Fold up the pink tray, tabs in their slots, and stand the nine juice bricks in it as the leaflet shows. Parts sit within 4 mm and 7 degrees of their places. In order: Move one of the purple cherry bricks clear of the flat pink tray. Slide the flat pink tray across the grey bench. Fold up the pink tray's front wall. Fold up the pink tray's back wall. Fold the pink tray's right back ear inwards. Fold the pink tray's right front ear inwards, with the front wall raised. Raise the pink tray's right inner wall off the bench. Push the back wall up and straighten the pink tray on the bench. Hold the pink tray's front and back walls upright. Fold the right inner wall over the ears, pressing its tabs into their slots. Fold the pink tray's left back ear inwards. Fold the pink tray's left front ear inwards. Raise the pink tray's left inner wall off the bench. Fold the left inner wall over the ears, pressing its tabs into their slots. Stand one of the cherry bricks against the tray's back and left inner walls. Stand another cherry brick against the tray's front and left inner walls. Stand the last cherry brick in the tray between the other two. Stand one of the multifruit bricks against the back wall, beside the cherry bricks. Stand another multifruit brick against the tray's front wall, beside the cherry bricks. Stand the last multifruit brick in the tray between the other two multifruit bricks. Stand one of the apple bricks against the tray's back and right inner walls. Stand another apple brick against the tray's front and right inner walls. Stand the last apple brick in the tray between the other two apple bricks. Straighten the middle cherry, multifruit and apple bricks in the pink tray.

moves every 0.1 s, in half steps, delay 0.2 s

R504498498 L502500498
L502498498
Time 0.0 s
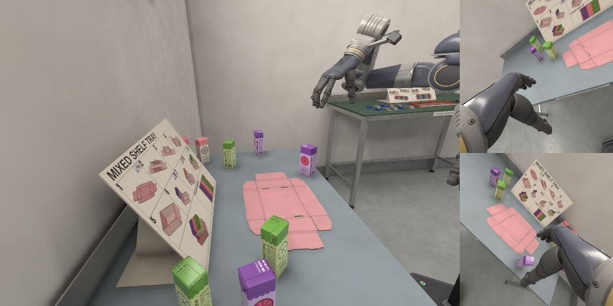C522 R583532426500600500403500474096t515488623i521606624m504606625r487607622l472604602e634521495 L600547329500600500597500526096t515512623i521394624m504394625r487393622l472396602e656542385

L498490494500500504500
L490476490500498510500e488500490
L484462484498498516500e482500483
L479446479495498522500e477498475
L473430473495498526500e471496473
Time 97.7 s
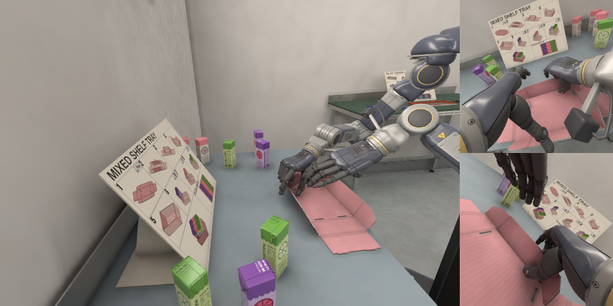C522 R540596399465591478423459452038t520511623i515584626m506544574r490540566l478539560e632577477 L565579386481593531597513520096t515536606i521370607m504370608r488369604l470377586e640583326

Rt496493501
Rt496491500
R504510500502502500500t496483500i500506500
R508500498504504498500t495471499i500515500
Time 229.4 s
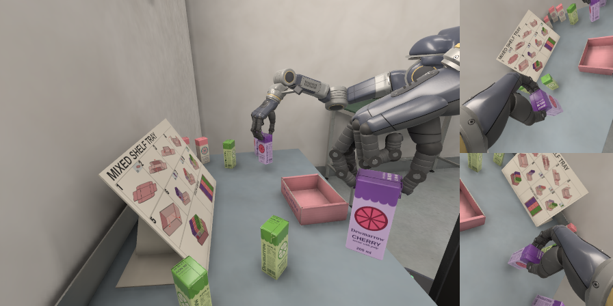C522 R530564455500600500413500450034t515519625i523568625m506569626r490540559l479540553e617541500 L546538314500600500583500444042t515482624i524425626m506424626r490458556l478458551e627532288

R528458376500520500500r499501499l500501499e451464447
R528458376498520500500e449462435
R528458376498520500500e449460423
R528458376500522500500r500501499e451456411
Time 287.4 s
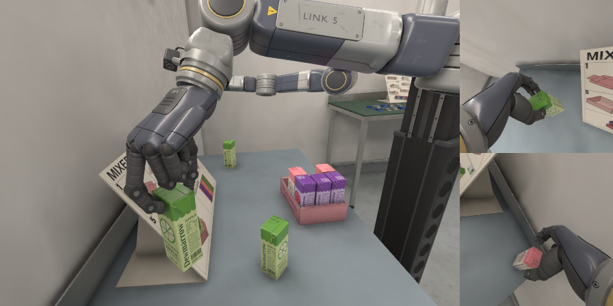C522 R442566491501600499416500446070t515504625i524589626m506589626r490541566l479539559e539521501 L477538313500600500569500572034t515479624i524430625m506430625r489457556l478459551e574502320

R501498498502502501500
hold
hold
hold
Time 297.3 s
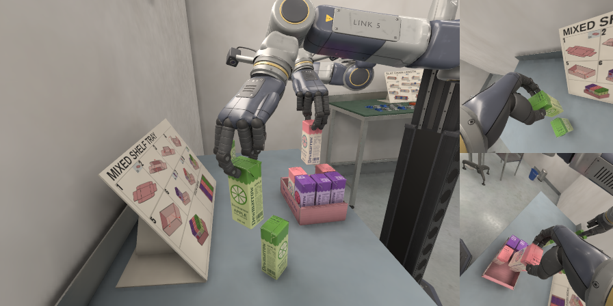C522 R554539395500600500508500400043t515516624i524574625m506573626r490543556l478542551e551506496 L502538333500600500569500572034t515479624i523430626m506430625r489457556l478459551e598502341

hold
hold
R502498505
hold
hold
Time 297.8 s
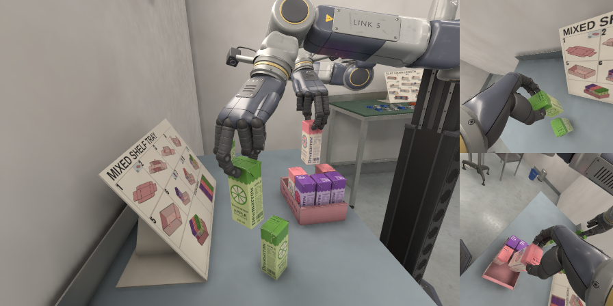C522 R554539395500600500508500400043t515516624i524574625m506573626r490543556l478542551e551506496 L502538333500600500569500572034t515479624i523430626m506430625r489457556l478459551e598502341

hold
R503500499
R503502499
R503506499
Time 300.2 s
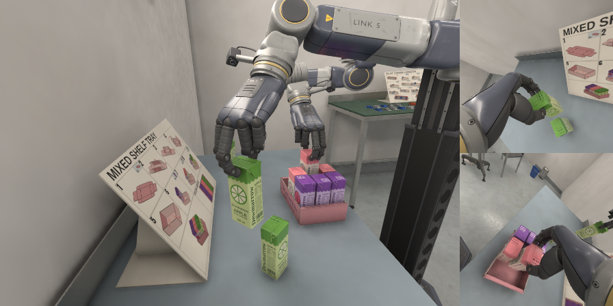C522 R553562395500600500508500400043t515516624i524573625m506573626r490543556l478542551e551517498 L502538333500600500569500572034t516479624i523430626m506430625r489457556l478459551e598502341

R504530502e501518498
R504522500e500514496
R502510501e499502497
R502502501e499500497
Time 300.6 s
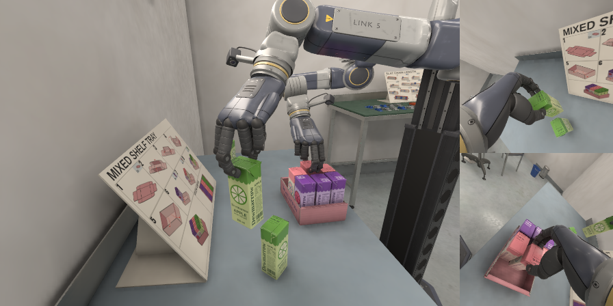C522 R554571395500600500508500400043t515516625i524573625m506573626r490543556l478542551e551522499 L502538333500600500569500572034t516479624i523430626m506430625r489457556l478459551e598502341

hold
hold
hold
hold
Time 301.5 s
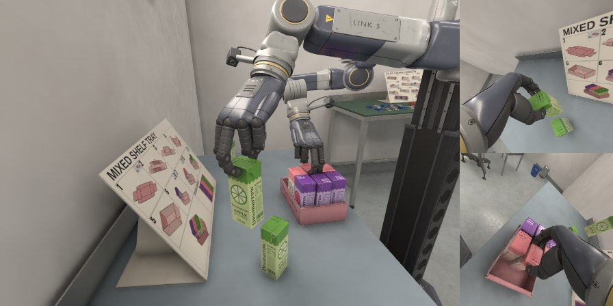C522 R554573395500600500508500400045t516514625i524573625m506573626r490543556l478542551e551522499 L502538333500600500569500572034t515479624i523430626m506430625r489457556l478459551e598502341

Rt500495500i500507500m500510500r500499502l500499501
Rt500498500m500510500r500498506l501497503
Rt500501500m500509500r500499504l500498504
Ri499501500m500506499r500497504l501499506
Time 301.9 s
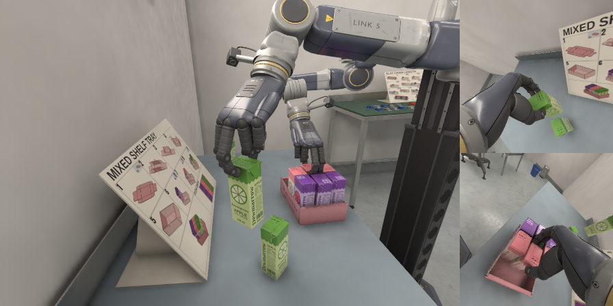C522 R553573395500600500508500400054t516510625i524580625m506578626r490542557l478542551e551522499 L502538333500600500569500572034t515479624i523430626m506430625r489457556l478459551e598502341

Rr500499505l501499505
R504500502 Lt499489498
R502500505m501502500r500501503l500500502
R502496505m501501501
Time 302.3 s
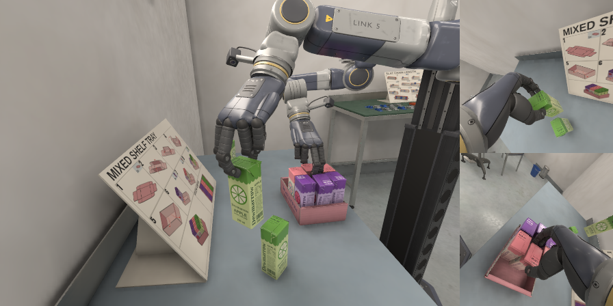C522 R553573395500600500508500400057t516511625i524582625m506584625r490539562l479539557e551522499 L502538333500600500569500572034t515479624i523430626m506430625r489457556l478459551e598502341

R503488503m500498501r500500501l500500501
R504478502m500497500r500500501
R502468501m500497500
R502472501
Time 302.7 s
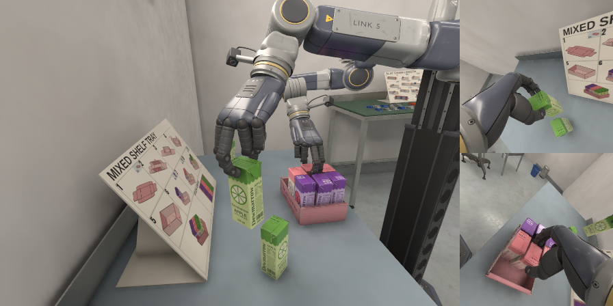C522 R553572396500600500508500400057t516512625i523582625m507585625r490540565l478539559e551522499 L502538333500600500569500572034t514479624i523430626m506429625r489457556l478459551e598502341

hold
hold
hold
R503480503501510498500t499504500i500495500m500495500 Lt502489498i500505498
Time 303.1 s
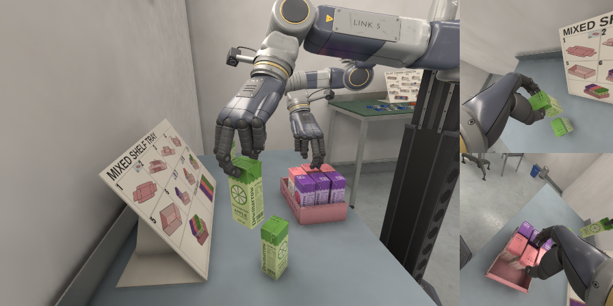C522 R553567396500600500508500400056t516512625i523582625m507582625r490540566l478539559e551520499 L502538333500600500569500572034t514479624i523430626m506429625r489457556l478459551e598502341

R504462506501522498500
R504456512499536497500t500504500i500495500m500495500e506456516
R502460516498550495500t500504500i500495500m500495500e510446517
R503474519498558495500t500504500i500495500m500495500e511450520
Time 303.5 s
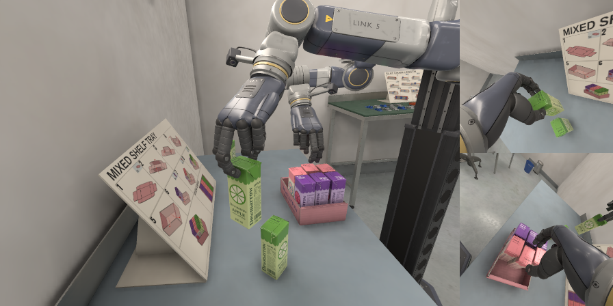C522 R554562397501600500496500400048t515515625i523577625m507578625r490540566l478539560e551517500 L502538333500600500569500572034t515479624i524430625m507430625r489457556l478459551e598502341

R503490519496560494500t500504500i500495500m500495500e511460511
R504504517496560494500t500505500i500495500m500495500
R504514517496560494500t500505500i500495500m500495500
R505520519493560495500t500505500i500495500m500495500
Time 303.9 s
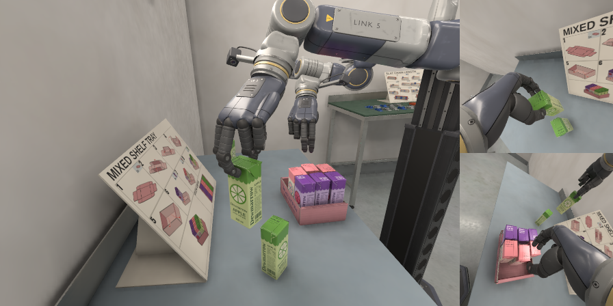C522 R554557401505600496454499411038t515519625i523571625m507572625r490540566l478539560e554506505 L502538333500600500569500572034t515479624i524430625m507430625r489457556l478459551e598502341

R505522519493560495500t500505500i500495500m500495500
R505522519495560496500t500506500i500495500m500495500e488500471
R504520517495558496500t500506500i500495500m500495500e486500466
R504520517495558496500t500506500i500495500m500495500e484506461
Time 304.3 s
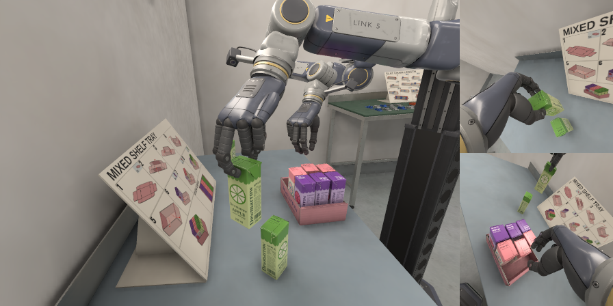C522 R554562405505599489419498441025t515525625i523565625m507565625r490540566l478539560e553504503 L502538333500600500569500572034t515479624i524430625m507430625r489457556l478459551e598502341

R504520517495554496500t500505500i500495500m500495500e485512457
R505514513497542497500t500506500i500495500m500495500e488508467
R505510509497530497500t500506500i500495500m500495500
R504506506498518499500t500506500i500495500m500495500
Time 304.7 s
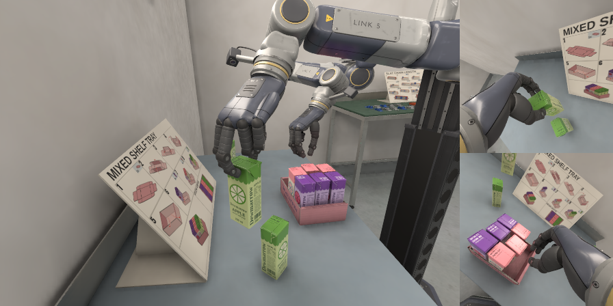C522 R554566408503599484403499475014t515532625i523560625m507560625r490540566l478539560e550505495 L502538333500600500569500572034t515479624i524430625m507430625r489457556l478459551e598502341

R503502503500510500500t500506500i500494500m500494500
R504500502500506500500t500506500m500495500
R502500501t500505499i500497499m500497499
R502500501t500509497i499495498m499496498r500500498l501500498
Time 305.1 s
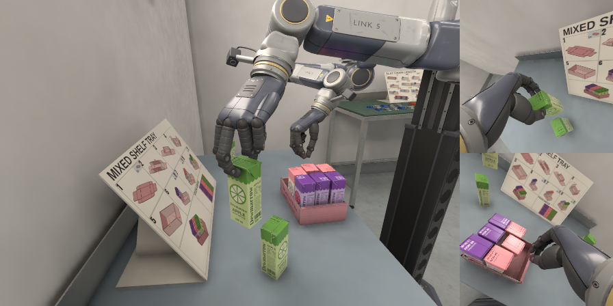C522 R554568409501598483400500492000t515539625i524553626m507553626r490540566l478539560e549506491 L502538333500600500569500572034t515479624i524430625m507430625r489457556l478459551e598502341

Rt501511496i499494498m499495497r500500497l501500497
R503502499t500505498i499497499m500497499r500500497
R503522497r500500497l500500497
R502544494l500501498
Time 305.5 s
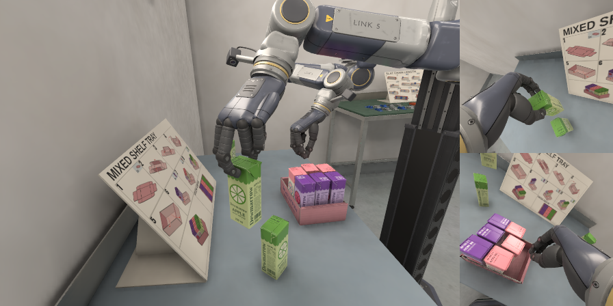C522 R554568409501598483400500493000t515543624i524550625m506550625r490540564l479539557e549507491 L502538333500600500569500572034t515479624i524430625m507430625r489457556l478459551e598502341

R499558491r500501498e493530486
R499562491e494530482
R501558492e496532483 Le498502504
R502550494e495530485
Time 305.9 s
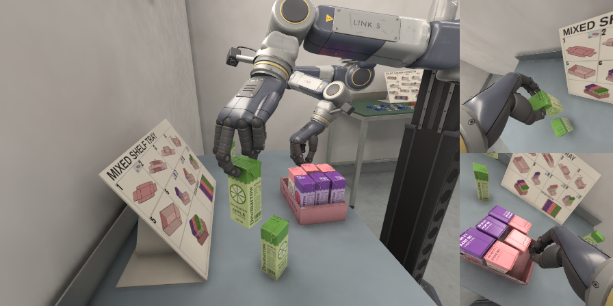C522 R554577408501598483400500493000t515542624i523550625m507550625r490540561l479540555e548512489 L502538333500600500569500572034t515479624i524430625m507430625r489457556l478459551e598502341

R502544494
R502536496
R502520494
R504506491
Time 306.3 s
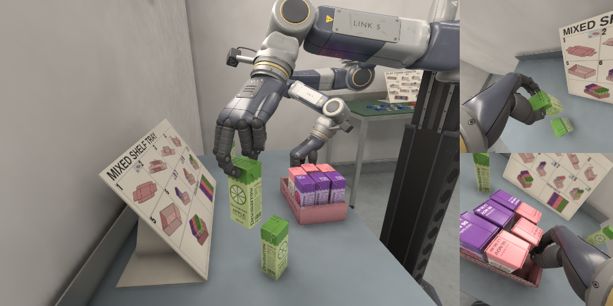C522 R554590406501598483400500493000t515542624i523550625m507550625r490541561l479540555e547518485 L502538333500600500569500572034t515479624i524430625m507430625r489457556l478459551e598503341

R505498489
R503496488
R503498488
R505498489
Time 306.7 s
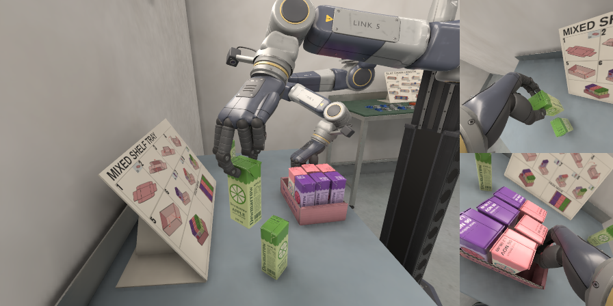C522 R554592404501598483400500493000t515542624i523550625m507550625r490541561l479540555e547521483 L502538333500600500569500572034t515479624i524430625m507430625r489457556l478459551e598503341

R503498493
R502498496
hold
R503500499
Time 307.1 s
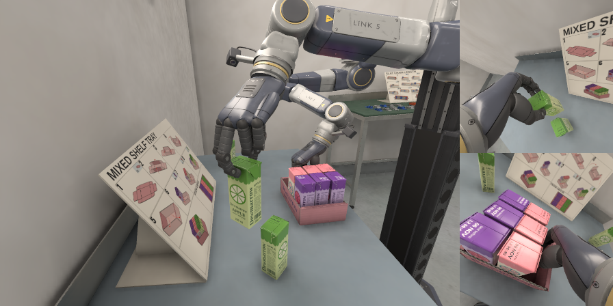C522 R554591402501598483400500493000t515542624i523550625m507550625r490541561l479540555e547521481 L502538333500600500569500572034t515479624i524430625m507430625r489457556l478459551e598503341

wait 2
R503498497
hold
R502498494
hold
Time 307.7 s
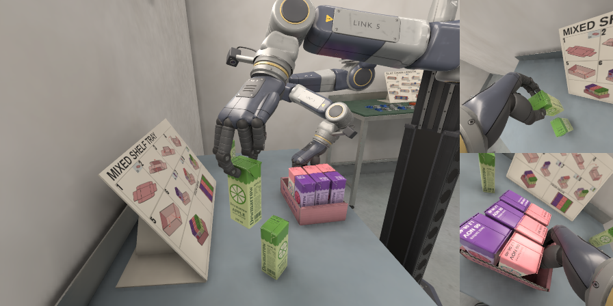C522 R554591402501598483400500493000t515542624i523550625m507550625r490541561l479540555e547522480 L502538333500600500569500572034t515479624i524430625m507430625r489457556l478459551e598503341

R503500497
hold
R503498499
hold
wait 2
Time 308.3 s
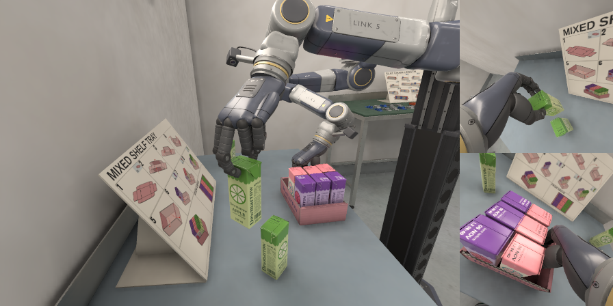C522 R554591401501598483400500493000t515542624i523550625m507550625r490541561l479540555e547522479 L502538333500600500569500572034t515479624i524430625m507430625r489457556l478459551e598503341

R503498497
Re500496496
R503500499501500498500m499498499
R501498507501498492500r500501499l500500499
R501496513502498486500
R507496514502496479500t501504498
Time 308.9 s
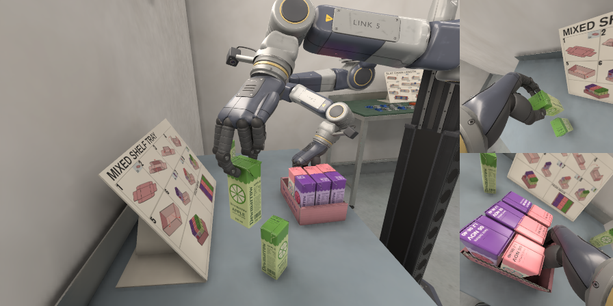C522 R554591401502598483400500492000t515542624i523550625m507550625r490541561l479540555e547521479 L502538333500600500569500572034t515479624i524430625m507430625r489457556l478459551e598502341

R515496511502496475500e504494526
R521496507502496475500t500505499e503492519
R524496504502496475500l500500501
R523498501501496477500r500500501
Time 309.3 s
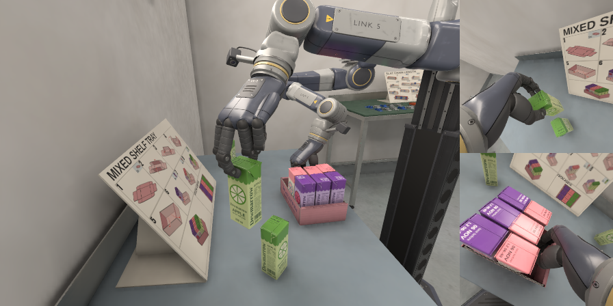C522 R556591403517597484402516490000t515542624i523550625m506550625r490542560l479540554e548520486 L502538333500600500569500572034t515479624i524430625m507430625r489457556l478459551e598502341

R520500500501496481500
R512500496
R507498494
R505498493500500500500
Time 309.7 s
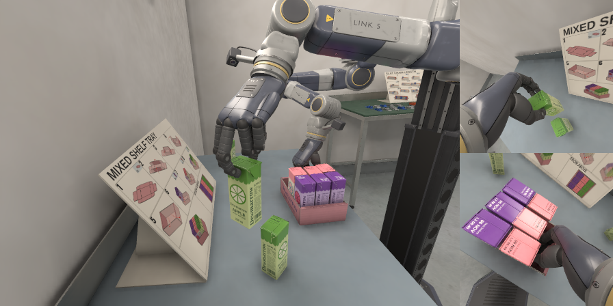C522 R561590403534593486406533487000t515542625i523550625m506550625r490542561l478540555e548521489 L502538333500600500569500572034t515479624i524430625m507430625r489457556l478459551e598502341

R504498495
R503500497
hold
hold
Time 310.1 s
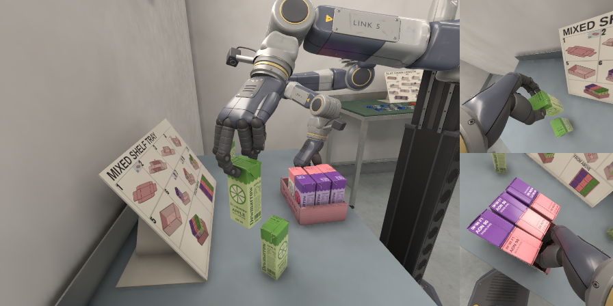C522 R562590402535593486407534487000t515542625i523550625m506550625r490542561l478540555e548521487 L502538333500600500569500572034t515479624i524430625m507430625r489457556l478459551e598502341

R503498499
hold
hold
hold
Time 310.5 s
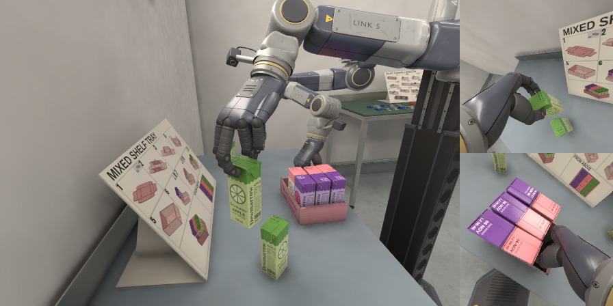C522 R562591402535593486407534487000t515542625i523550625m506550625r490542561l478540555e548521487 L502538333500600500569500572034t515479624i524430625m507430625r489457556l478459551e598502341

R503498499
hold
Lt502488498m499505499
R503500499
hold
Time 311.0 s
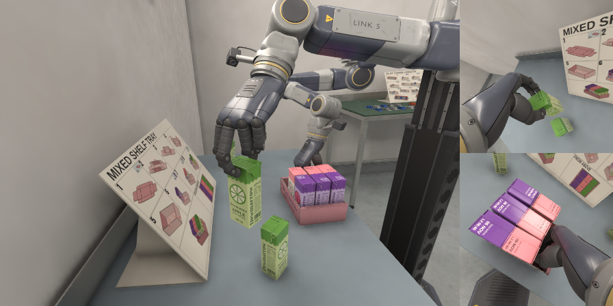C522 R562590402535593486407534487000t515542625i523550625m506550625r490542561l478540555e548521487 L502538333500600500569500572034t515479624i524430625m507430625r489457556l478459551e598502341

hold
hold
hold
hold
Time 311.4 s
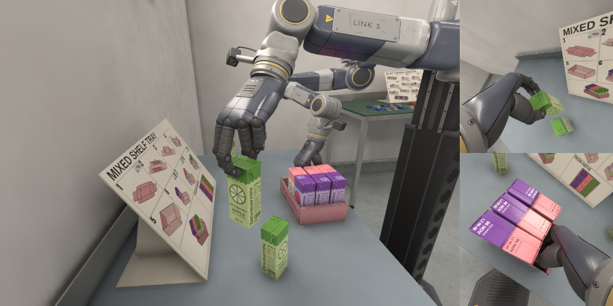C522 R562590402535593486407534487000t515542625i523550625m506550625r490542561l478540555e548521487 L502538333500600500569500572034t516479624i524429625m506430625r489457556l478459551e598502341

hold
hold
hold
Lt500489497
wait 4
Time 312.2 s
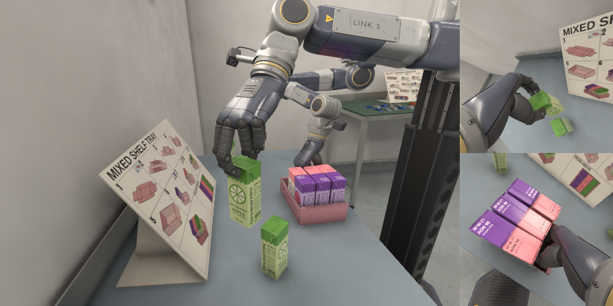C522 R562590402535593486407534487000t515542625i523550625m506550625r490542561l478540555e548521487 L502538333500600500569500572034t516479624i524429625m506430625r489457556l478459551e598502341

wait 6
Lt499489498m500505498
hold
hold
R502498501
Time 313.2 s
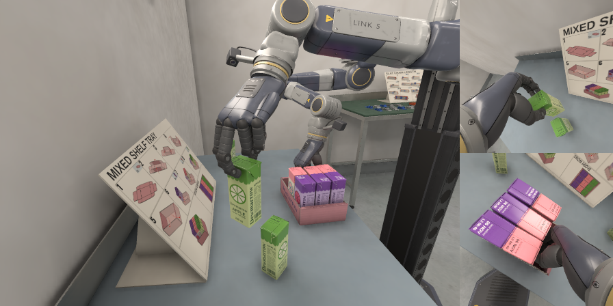C522 R562590402535593486407534487000t515542625i523550625m506550625r490542561l478540555e548521487 L502538333500600500569500572034t515479624i524429625m506429625r489457556l478459551e598502341

R502494505499500502500
R500484511500500506500
R499458513498502514500e500468506
R497432512499504523500e499450497
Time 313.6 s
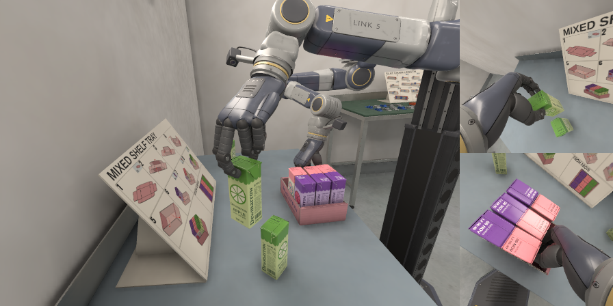C522 R562590402534593486406533487000t515542625i523550625m506550625r490542561l478540555e548521487 L502538333500600500569500572034t515479624i524430625m506429625r489457556l478459551e598502341

R494416510499506528500e500442496
R492414508497506527500e503446493
R496446505499504517500
hold
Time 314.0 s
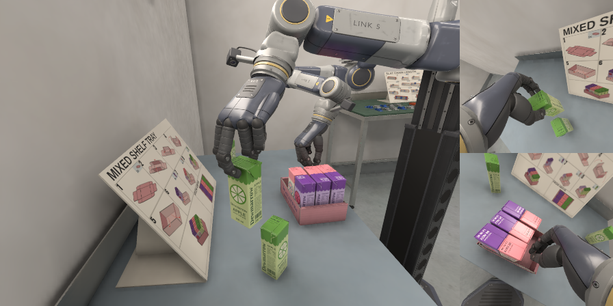C522 R559574405516597484402515490000t515542625i523550625m506550625r490542561l478540555e548511488 L502538333500600500569500572034t515479624i524430625m506429625r489457556l478459551e598503341

R503500499
hold
Lt502489498
hold
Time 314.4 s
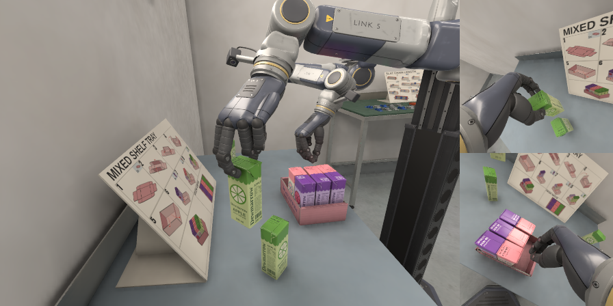C522 R559570405512598484401510491000t515542625i523550625m506550625r490542561l478540555e548507487 L502538333500600500569500572034t515479624i524430625m506429625r489457556l478459551e598502341

hold
hold
hold
hold
